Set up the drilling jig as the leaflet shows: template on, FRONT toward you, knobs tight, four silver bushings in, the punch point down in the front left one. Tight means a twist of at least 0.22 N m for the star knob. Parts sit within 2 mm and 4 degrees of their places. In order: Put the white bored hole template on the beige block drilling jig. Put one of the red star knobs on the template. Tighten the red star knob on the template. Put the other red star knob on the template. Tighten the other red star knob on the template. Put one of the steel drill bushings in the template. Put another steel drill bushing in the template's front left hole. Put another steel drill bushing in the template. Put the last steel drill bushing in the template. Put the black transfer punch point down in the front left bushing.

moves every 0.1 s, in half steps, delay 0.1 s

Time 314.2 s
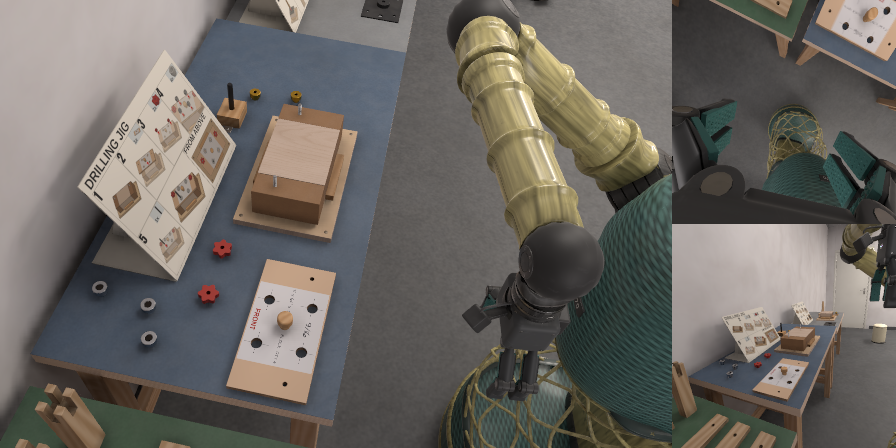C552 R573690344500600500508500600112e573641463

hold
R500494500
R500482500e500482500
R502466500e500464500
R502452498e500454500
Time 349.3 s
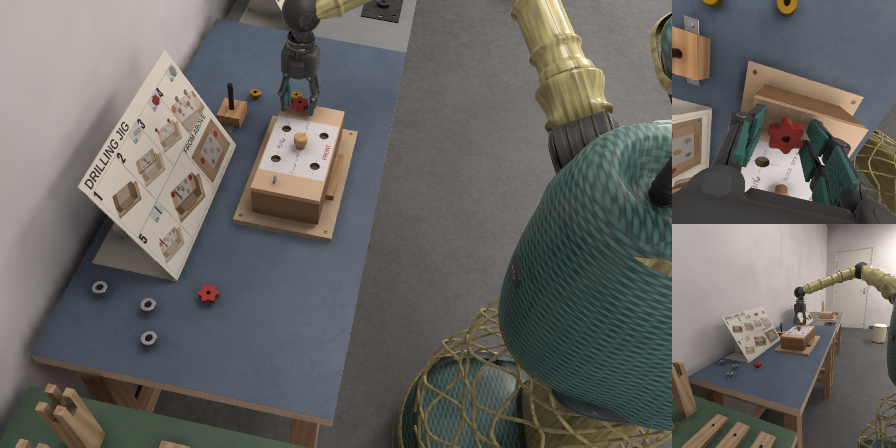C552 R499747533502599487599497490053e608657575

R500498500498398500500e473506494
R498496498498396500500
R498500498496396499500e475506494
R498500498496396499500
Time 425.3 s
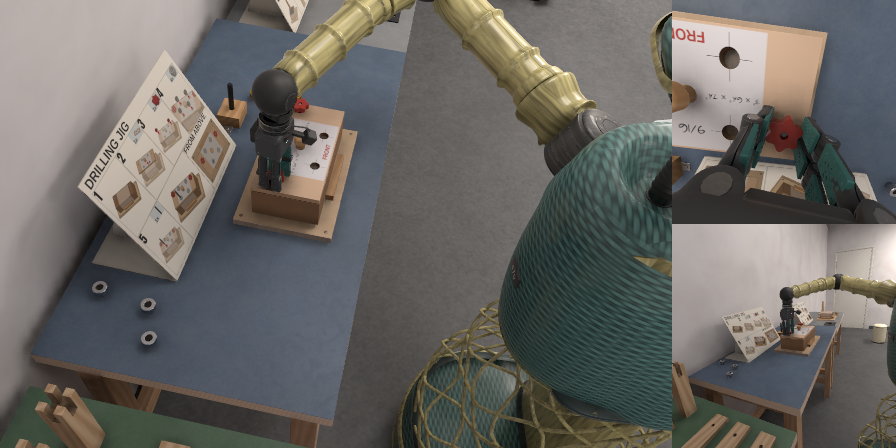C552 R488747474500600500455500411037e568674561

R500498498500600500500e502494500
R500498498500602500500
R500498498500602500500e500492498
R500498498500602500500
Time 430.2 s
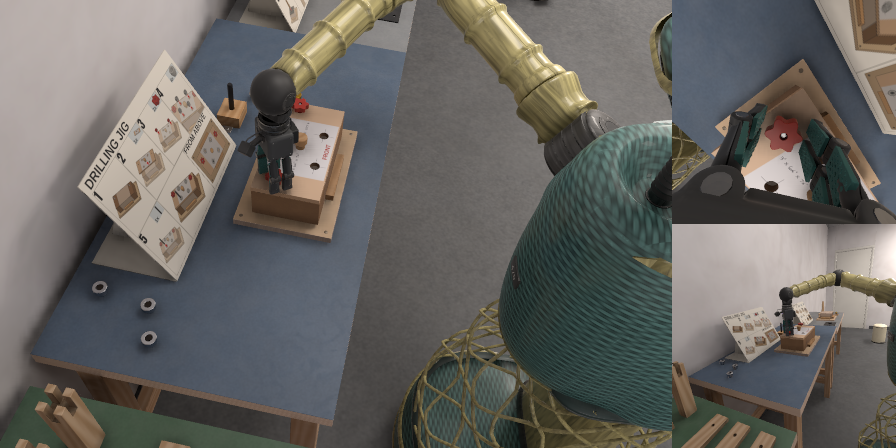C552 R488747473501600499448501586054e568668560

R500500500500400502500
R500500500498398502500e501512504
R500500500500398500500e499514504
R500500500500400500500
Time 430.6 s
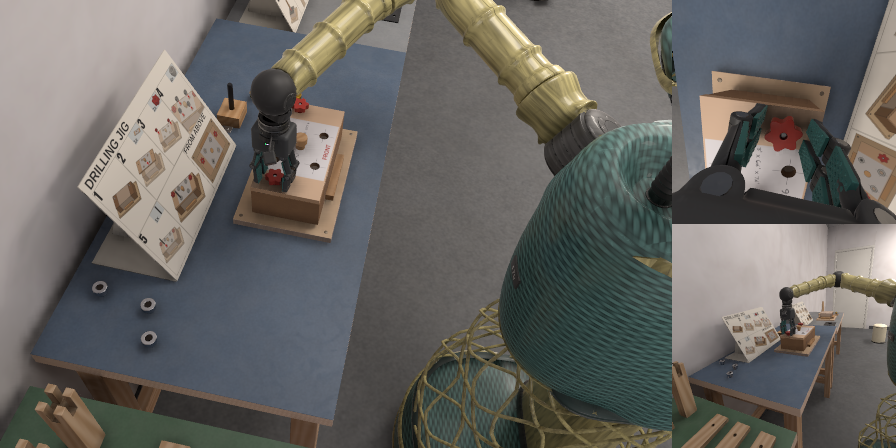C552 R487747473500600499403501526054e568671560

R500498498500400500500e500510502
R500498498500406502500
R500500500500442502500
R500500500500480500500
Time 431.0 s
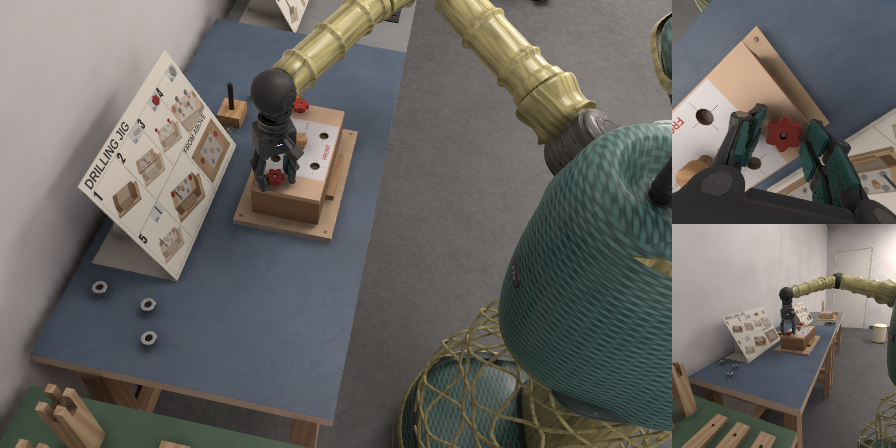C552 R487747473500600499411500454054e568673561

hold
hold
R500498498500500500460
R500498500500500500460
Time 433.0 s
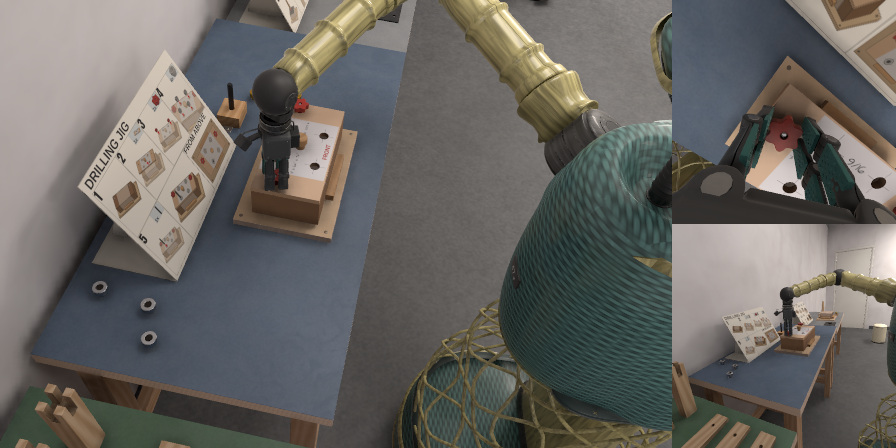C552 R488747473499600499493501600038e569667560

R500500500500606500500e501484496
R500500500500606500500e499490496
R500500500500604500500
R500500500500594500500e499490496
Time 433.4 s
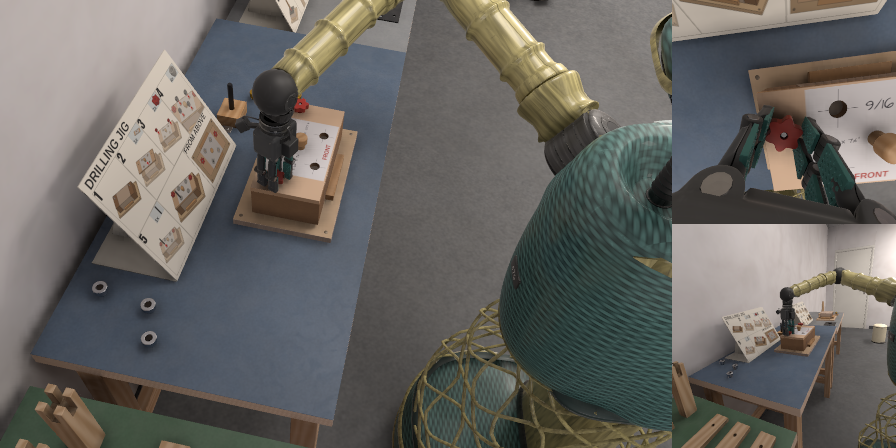C552 R488747473499600499565501576038e569664559

R500500500500584500500
R500500500500566500500
R500500500500550500500
R500500500500536500500e500500500
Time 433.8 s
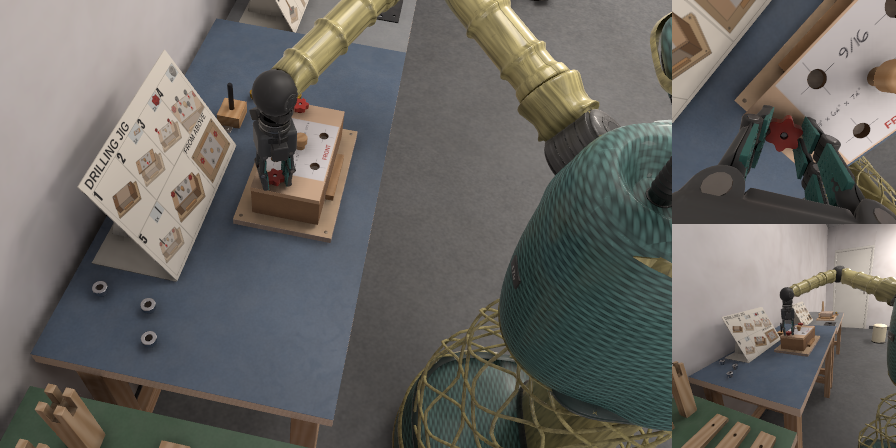C552 R488747473499600500597501525038e568661558

R500500500500524500500
R500500500500516500500
R500500500500512500500
hold
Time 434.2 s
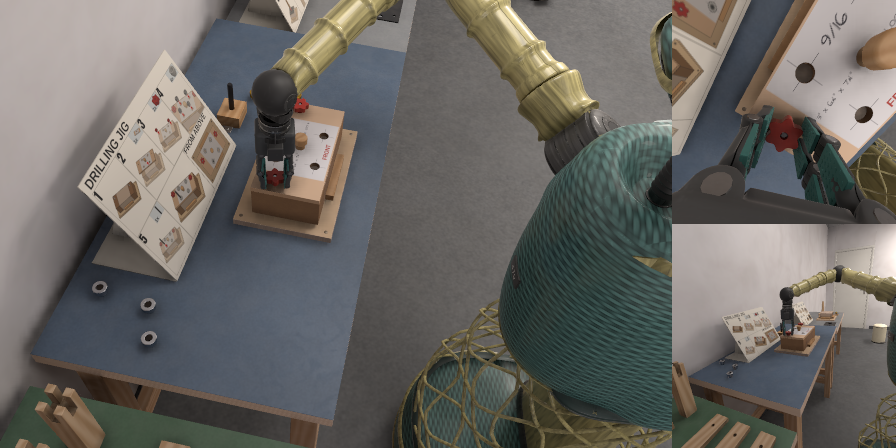C552 R488747473500600500600500508038e568661557

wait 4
R502500500
hold
hold
R502500500500506500510
hold
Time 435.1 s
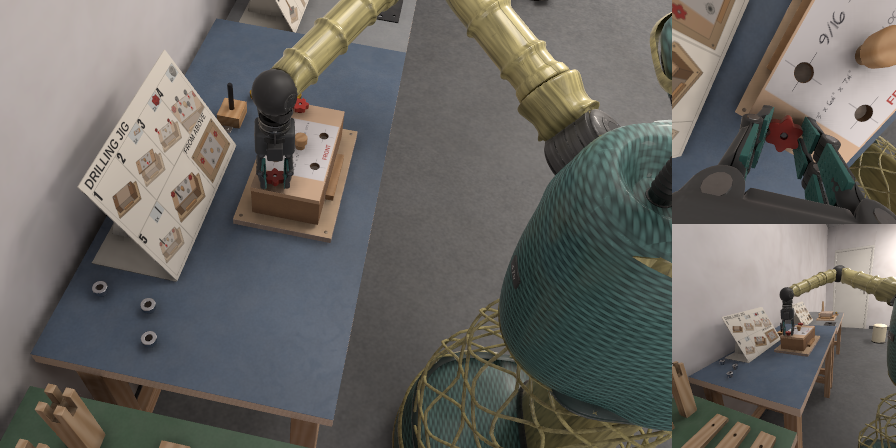C552 R488747473500600499600500506038e568661557

hold
hold
R498492498
R498480498
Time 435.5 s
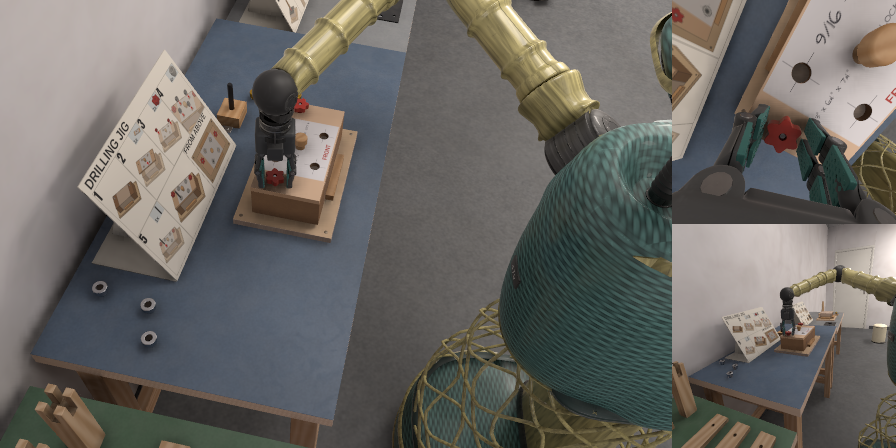C552 R488747474500600499600500504048e569661558

R499454504
R498426510e520478504
R491414531e526482510
R480422561e533490518
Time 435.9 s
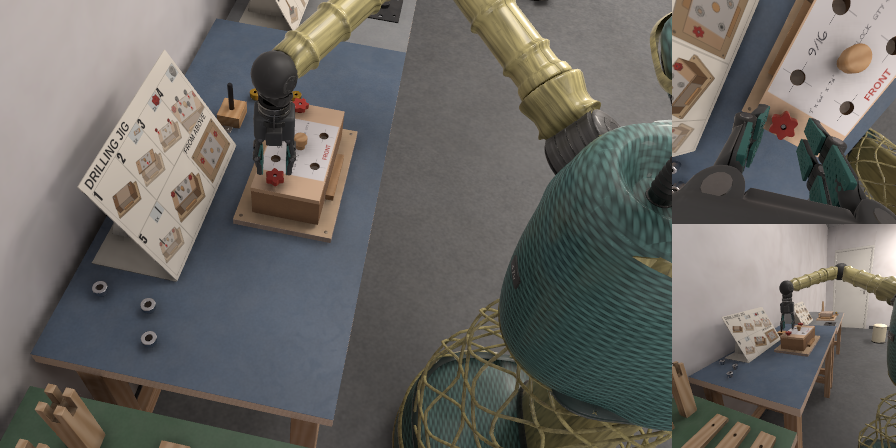C552 R487735476499600499600501504048e571657558

R472450588e536502522
R467486603e531518525
R461514610e521528523
R453526610e513526517
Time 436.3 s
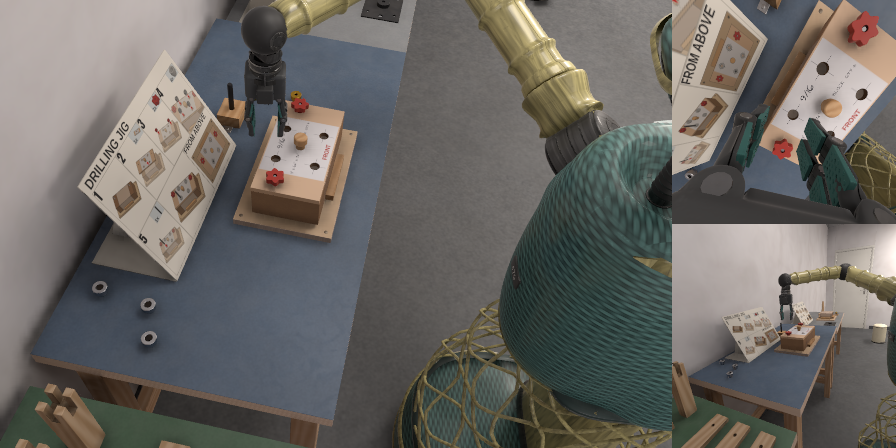C552 R481727495500600499600500504048e579658563

R448530605e500522508
R440528601e491520502
R435526598e480520496
R430526595e472518490
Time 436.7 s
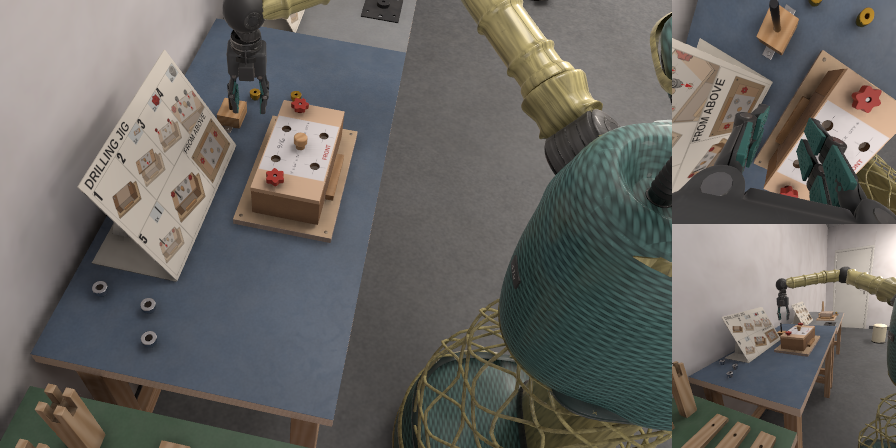C552 R469733518500600499600500504048e579663565

R424524592e461518483
R421522589e450514475
R417524586e445518469
R416524584e437524463
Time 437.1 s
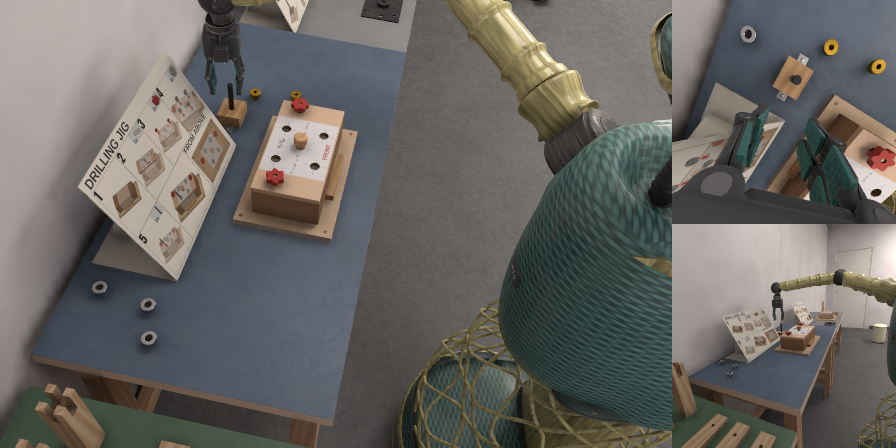C552 R453738539501600498600500504048e571667562

R416530582e432526456
R419538580e425534450
R427550572e427544449
R437564560e433552450
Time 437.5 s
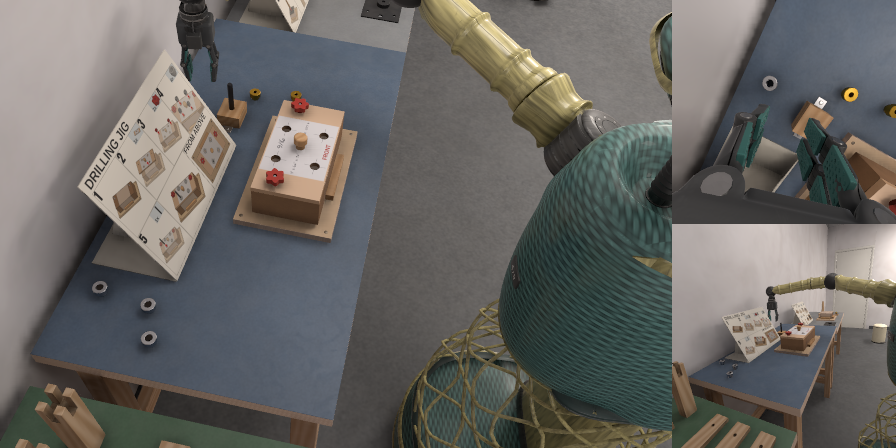C552 R436745557501600498600499504048e556673552

R456568541e447552462
R474566523e468544477
R488552508e484532490
R496536499
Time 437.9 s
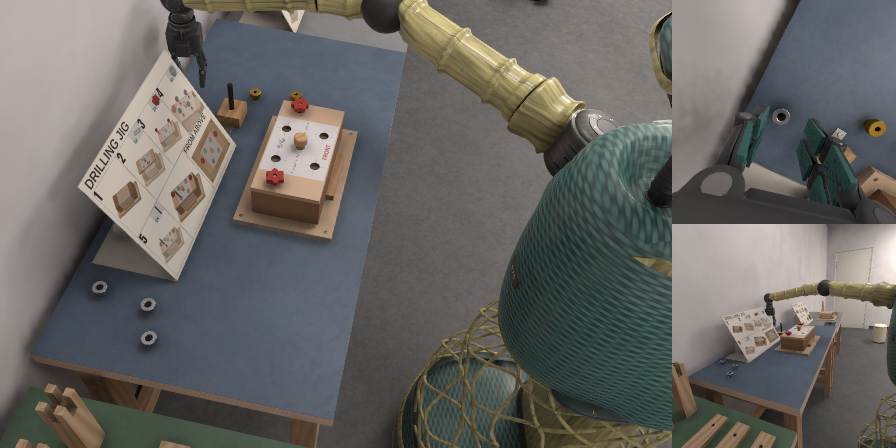C552 R428759566500600499600500503048e545684543

R499518496
R500506498
hold
hold
hold
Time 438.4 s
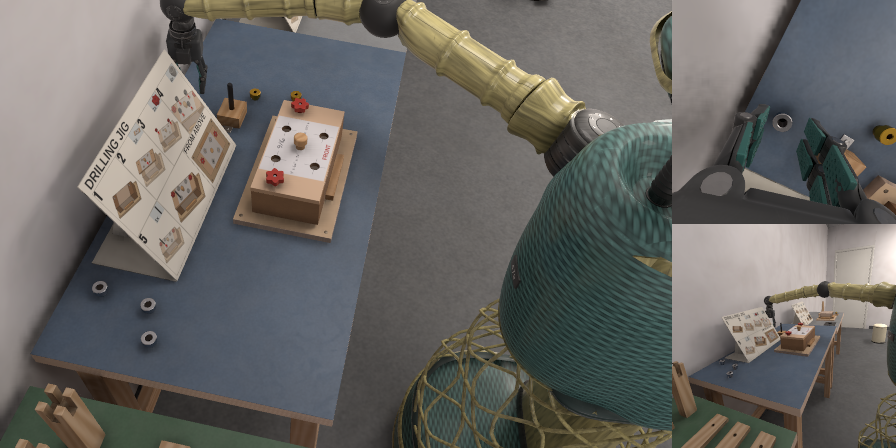C552 R427762566500600500600500504048e544687543

hold
hold
R501498496
R501496496
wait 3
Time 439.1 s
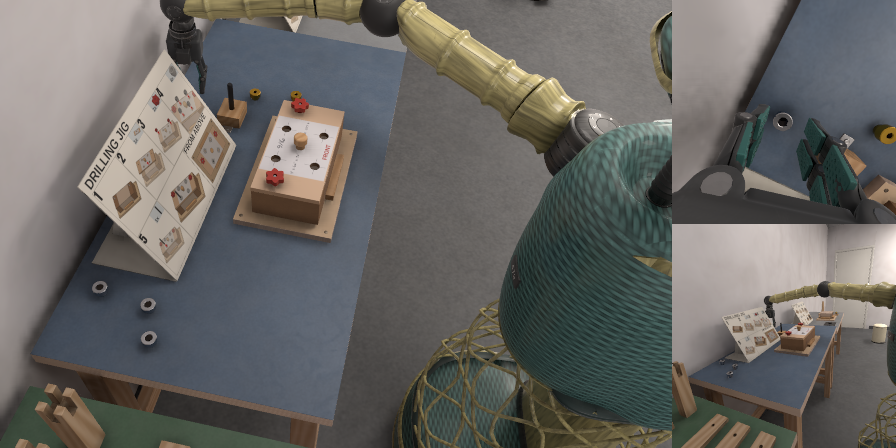C552 R427762566499600500600501504048e544686543

R500512498
R499524496500500498500
R499536496
R499538496
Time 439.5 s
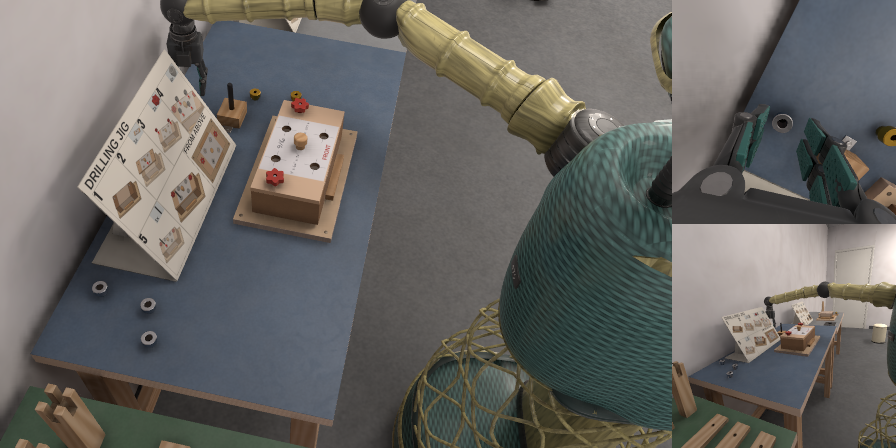C552 R427765565500600500600500504048e544688543

R502530498
R502516500
R500506500
R500502498
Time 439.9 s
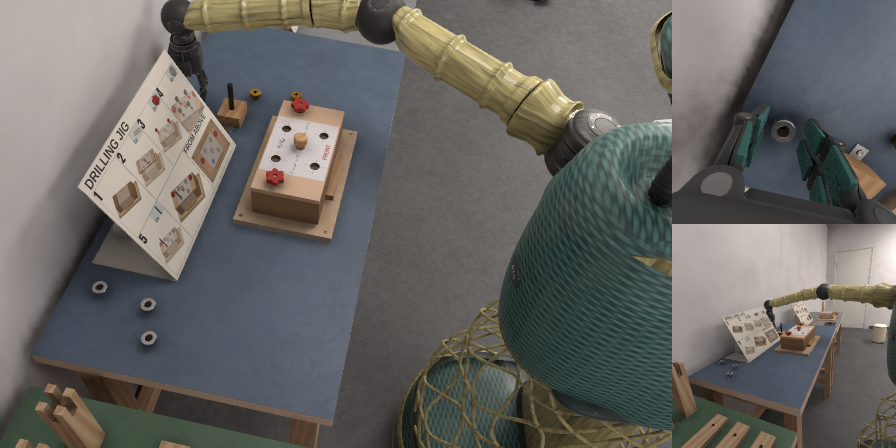C552 R427771565500600500600500504048e543691542

hold
hold
R500498500500500500460
R500498498500500500460
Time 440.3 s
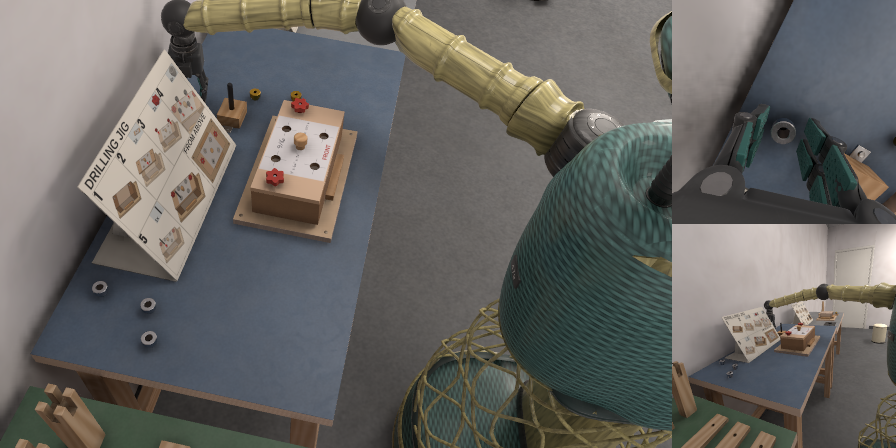C552 R427772565500600500600500504048e542691542

R500498498500500500460
R500498498500500500468
R500494498
R500482498
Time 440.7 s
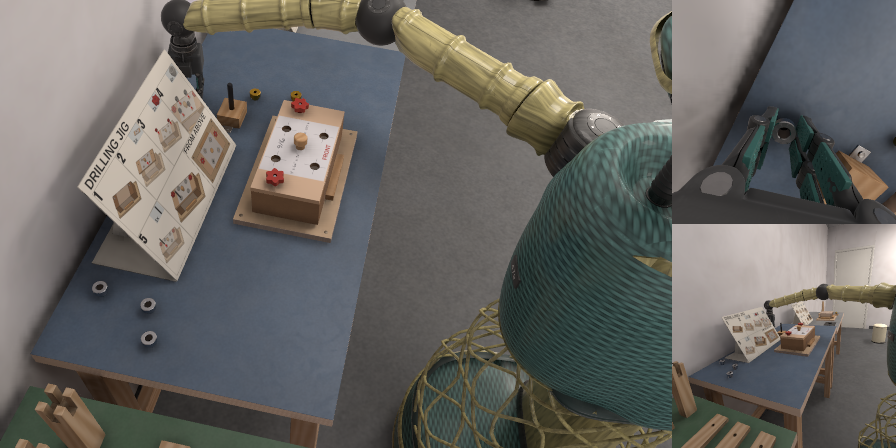C552 R427772565500600500600500504027e542691542

R502464498
R507434495e516468512
R513406489e527454518
R530392476e540442532
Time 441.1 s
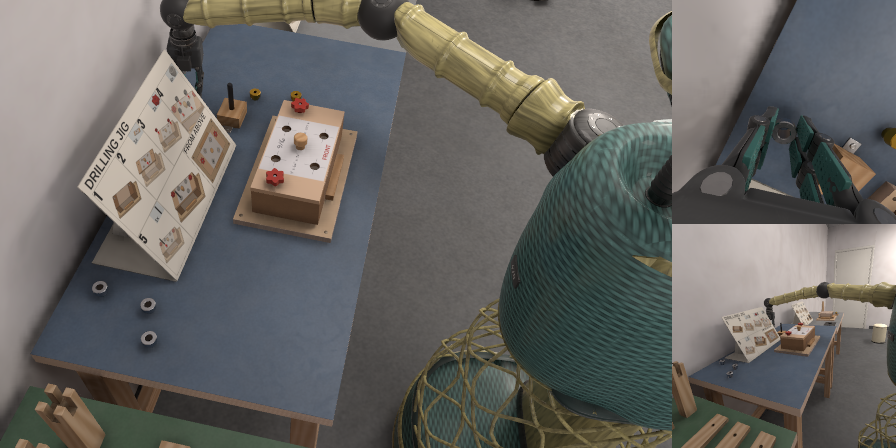C552 R428765565500600500600500504027e544687543

R547392463
R569408450
R585432439e583450558
R595460431e587468559
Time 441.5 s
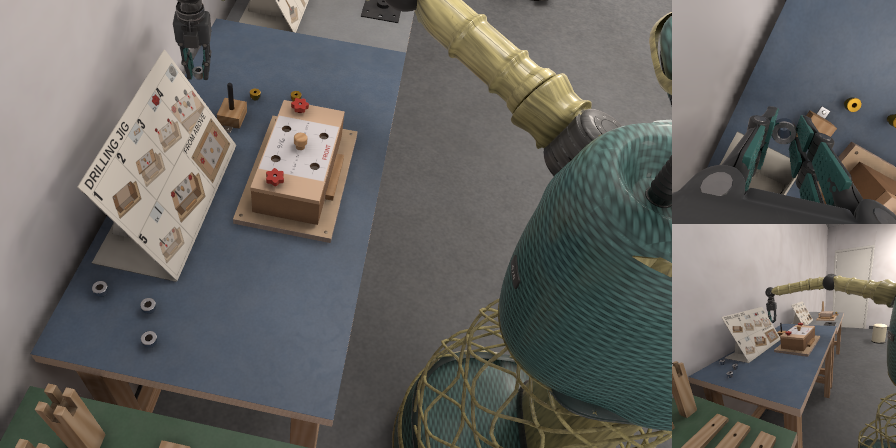C552 R437743557500600500600500504027e557673552

R601480426498500498500e582480553
R603492423e579490549
R603496423e574498543
R603498423e569502538
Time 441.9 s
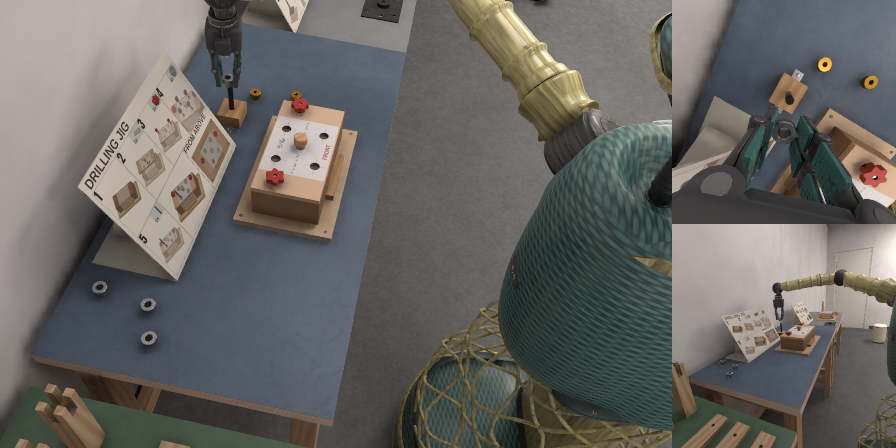C552 R458737542499600501600501504027e576668564

R603500425e566506535
R598504428e557508529
R591508432e548508523
R574516445e537512519
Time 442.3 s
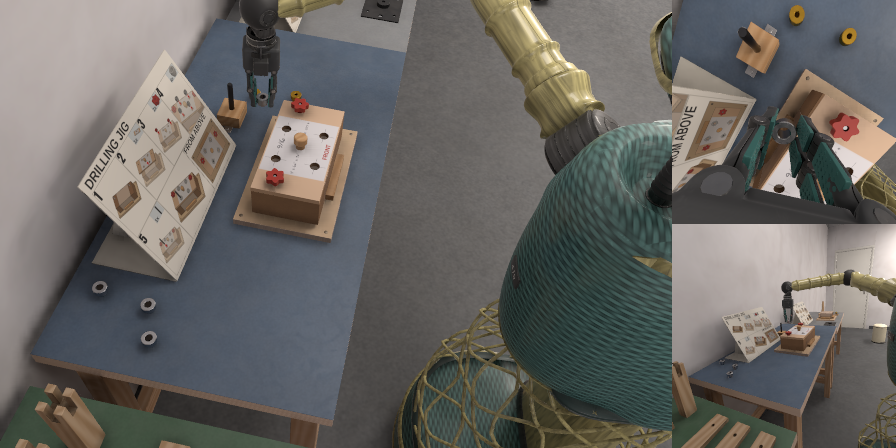C552 R480737526499600500600501504027e590668572

R554520459
R532524474
R515522489
R503514497
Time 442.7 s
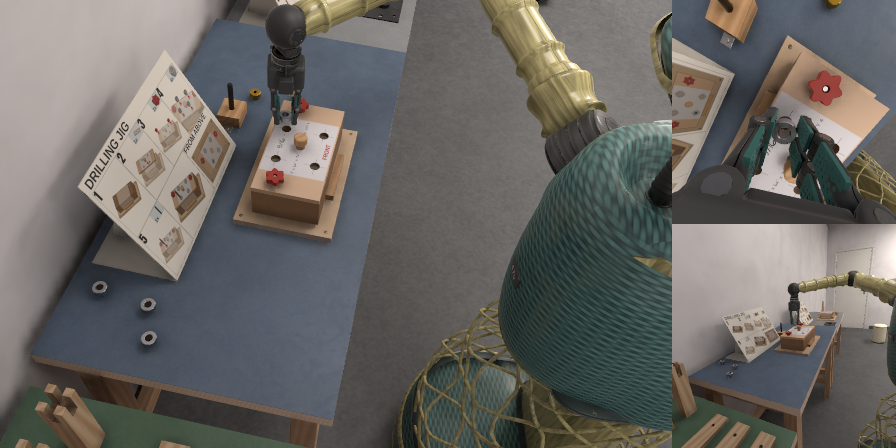C552 R492741517500600500600500504027e596670575

hold
hold
hold
R500504498
R500512498
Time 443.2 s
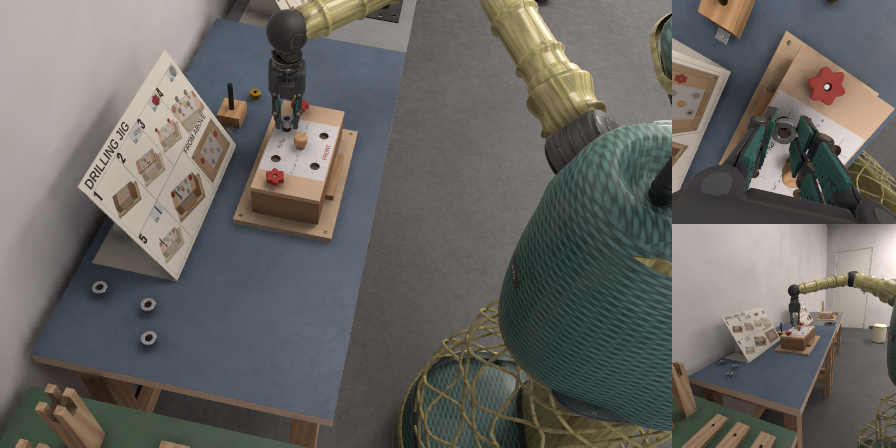C552 R492743517500600500600500504027e596671575

R500518498
R500518498
R500516498
R500514498
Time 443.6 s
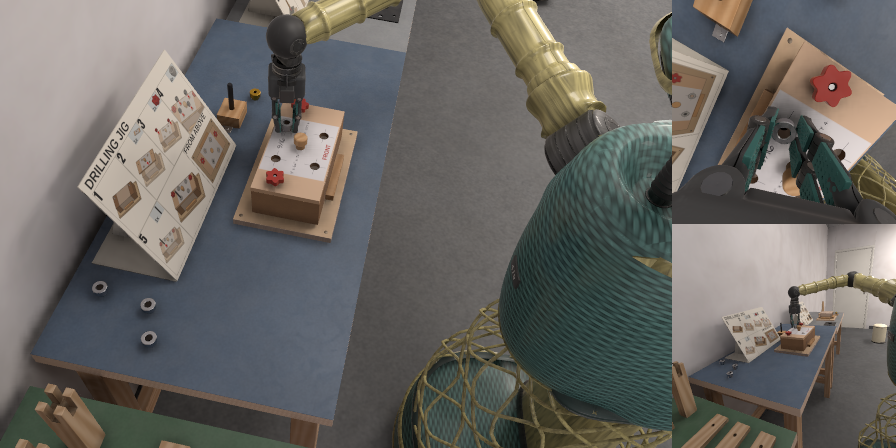C552 R492747516500600500600500504027e595672575

hold
R500502498
hold
hold
R500502500500500500521
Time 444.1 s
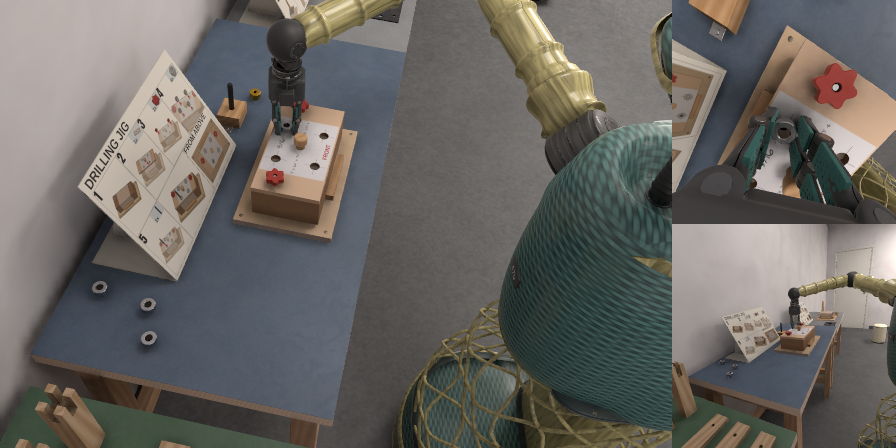C552 R492748516500600500600500504027e595672575

hold
hold
R500500498
R500492498
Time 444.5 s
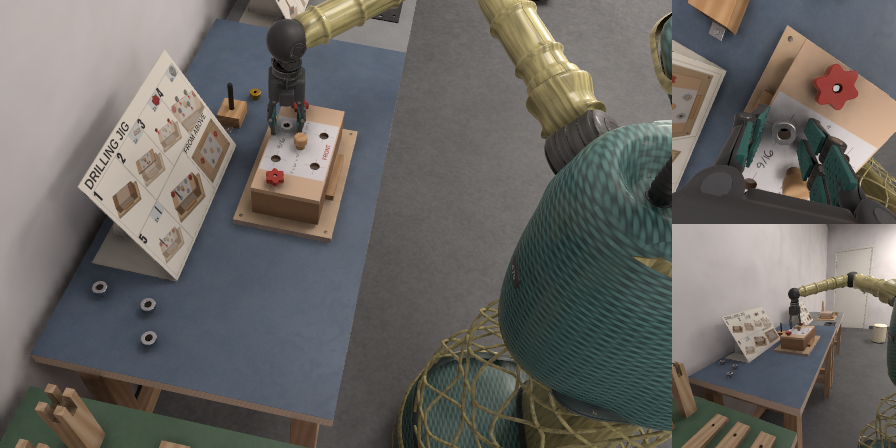C552 R492749516500600499600500504048e595672575

R500478498
R499450496e502490498
R496420489e503482497
R490404473e490466488
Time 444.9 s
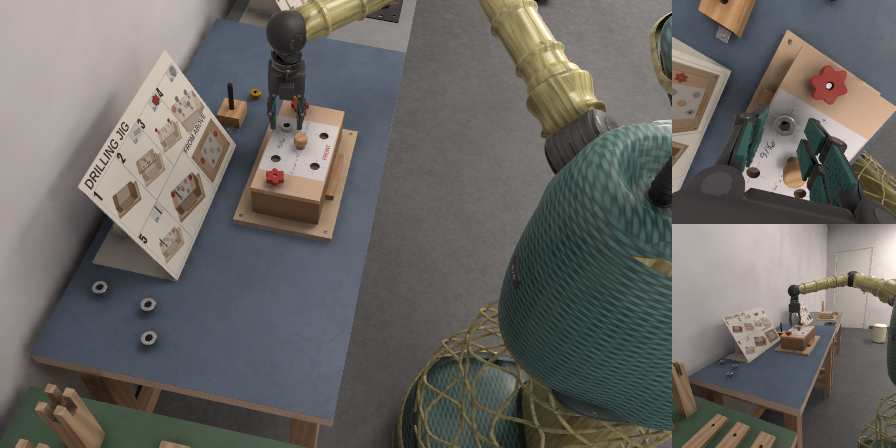C552 R492741516500600499600500504048e595671575

R480400451e471452475
R466418425e447446462
R456454404e427450449
R448488392e417460442
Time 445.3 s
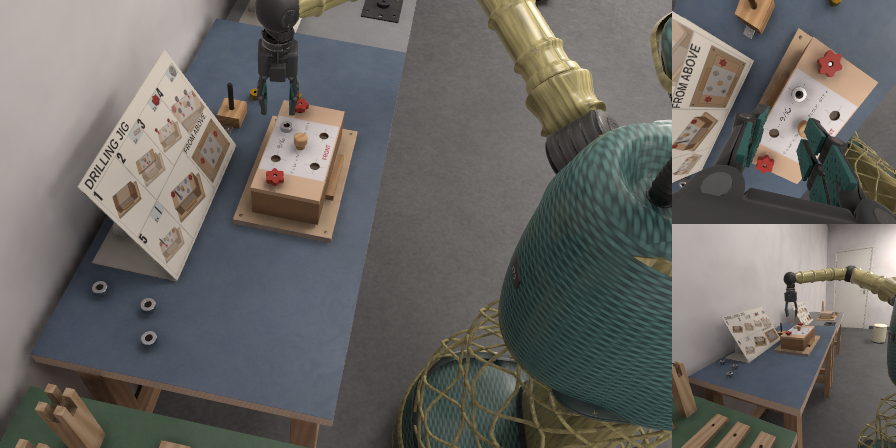C552 R486722504500600500600500504048e589662570

R449514388e413472440
R449528390e414482438
R449534388e413486431
R449534388e416490428
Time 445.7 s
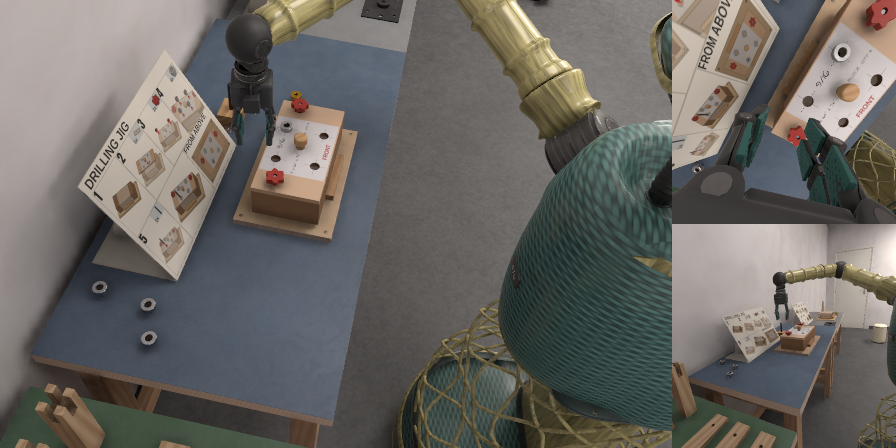C552 R475725481501600500600499504048e570655556

R451534389e418496426
R449534390e421500423
R449536390e422504419
R449536390e427508416
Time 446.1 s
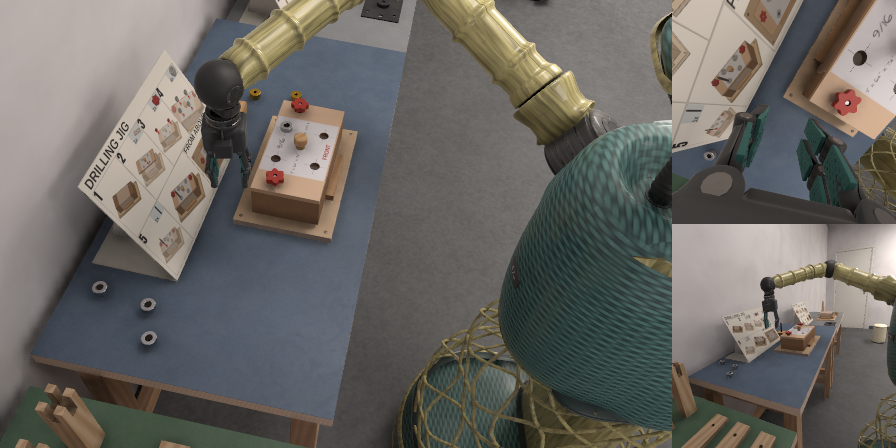C552 R464733457501600500600499504048e551653539

R451534391e429512412
R451534391e432516409
R449534390e435520406
R449536390e440524402
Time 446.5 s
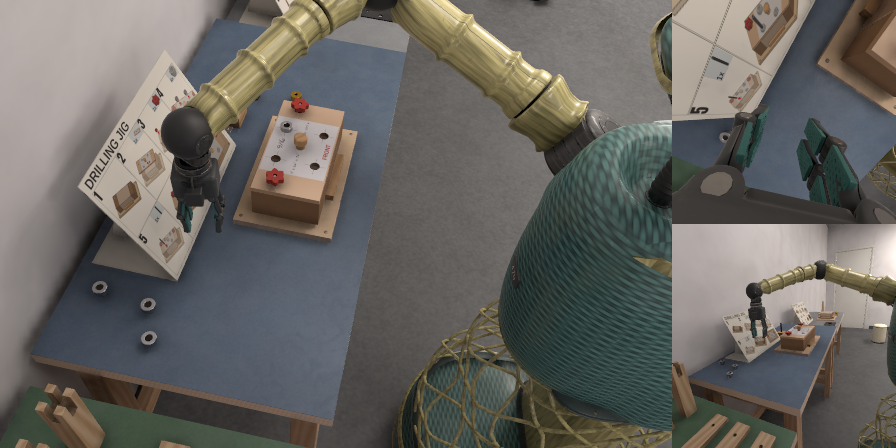C552 R453740433501600500600499504048e535655519

R449536390499500504500e443528399
R449534390e449530398
R449536390e452534393
R449540396e458538394
